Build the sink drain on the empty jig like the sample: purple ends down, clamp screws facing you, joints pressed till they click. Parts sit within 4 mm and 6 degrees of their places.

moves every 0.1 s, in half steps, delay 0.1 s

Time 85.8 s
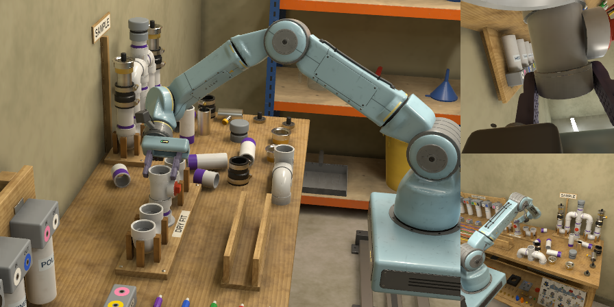C525 R461694627487550414599500485050e536627666

R500512500502500502500
R500504500502500500500
R500498500
hold
hold
R500498500500500500513
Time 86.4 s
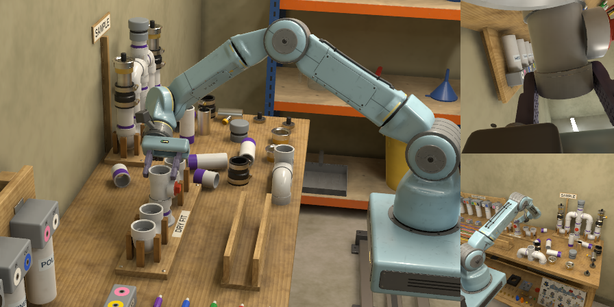C525 R461694627487550414599500485050e536626666

hold
hold
hold
R500500502
R499500504
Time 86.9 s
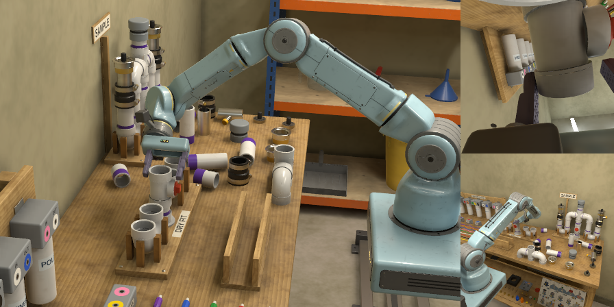C525 R461693627487550414599500485063e536626666

R499492518502500502500
R503478540507500503500
R505470556515500506500
R505474556526500510500
R496482547533500515500
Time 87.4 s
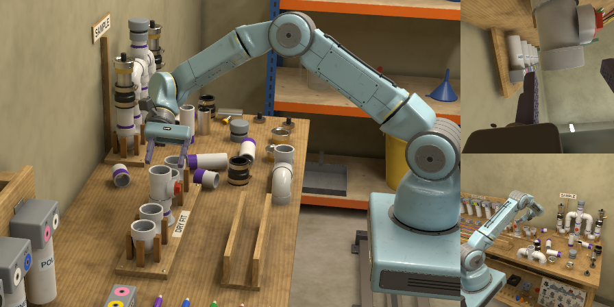C525 R461688638485559421599506486063e540621667

R483488541535500514500
R469498536537500514500
R462502527537500514500
R459504521535498512500
R461506519532498509500
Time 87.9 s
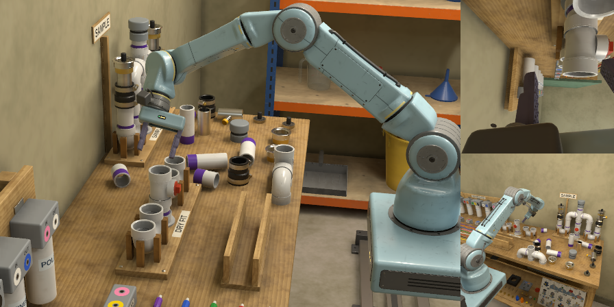C525 R453687647476579444597523492063e540618660

R466506518528498508500
R476502512523498506500
R485502509515500504500
R492500503506500501500
hold
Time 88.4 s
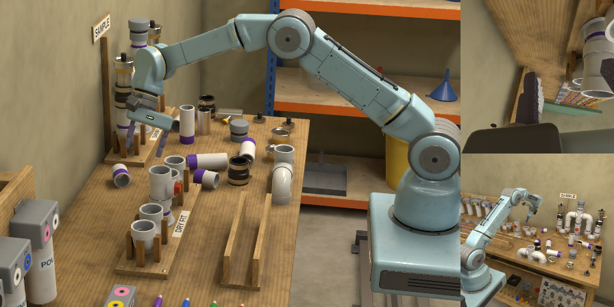C525 R447687650473587458596528498063e537620655

hold
hold
B500496500
B500484500
B500468500
B500457500
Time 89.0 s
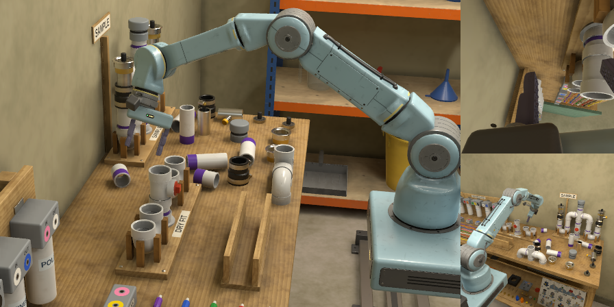C525 R448687656473587458596528498063e538620662

B500456500
B500462500
B500476500
hold
hold
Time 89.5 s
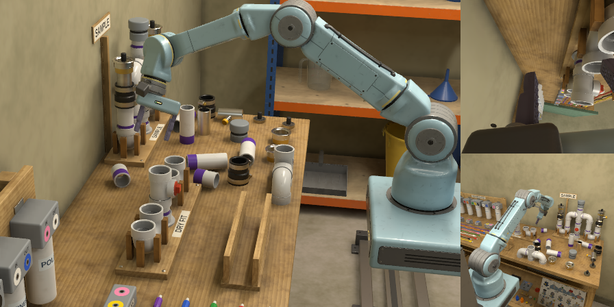C525 R451687674473587458596528498063e540620679

hold
hold
hold
R492502503506500501500
R483504509515498504500
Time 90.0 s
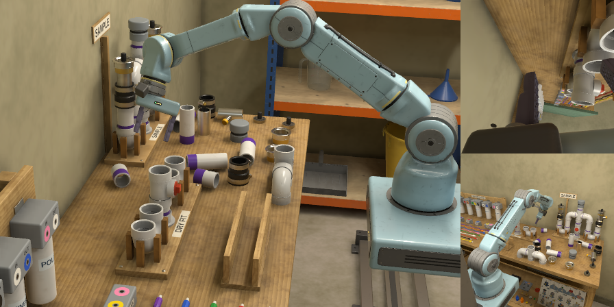C525 R450687673473587460596529498063e540620677

R476508512523496504500
R470510517527496506500
R466518518532496507500
R469526519536496506500
R472534517537496504500
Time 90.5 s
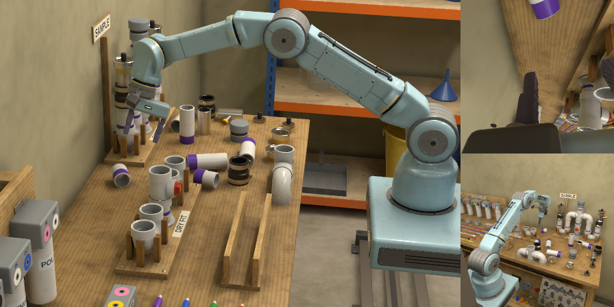C525 R442692677470594483594532510063e535625670

R478538516537496504500
R480544513537496502500
R484546513535496500500
R484548513531496501500
R486544511524496500500
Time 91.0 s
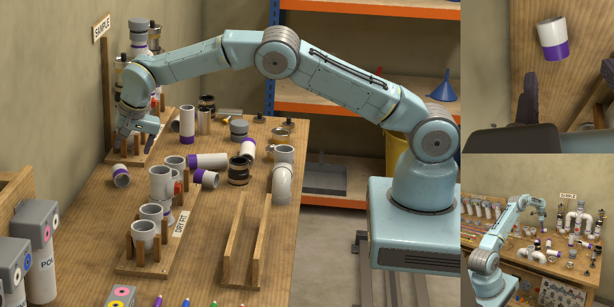C525 R437703681469594512593528524063e530634660

R487538508514498500500
R491530508
R495518505
hold
hold
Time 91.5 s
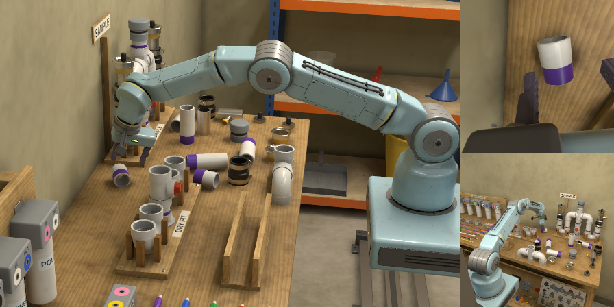C525 R434710683469593518593526527063e527640658

hold
R496512501500500500488
R490528504
R483548509
R482554511
R489542510
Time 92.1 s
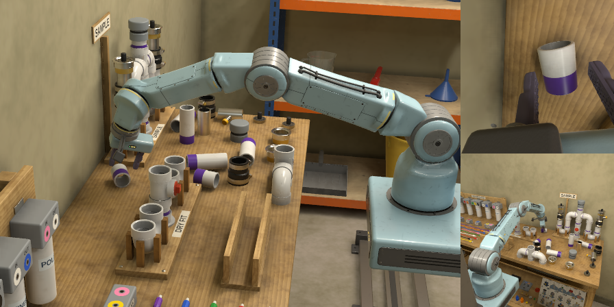C525 R432717684469593518593526527051e524649660

R499522504
hold
R500502500
hold
hold
R500500500500502500475
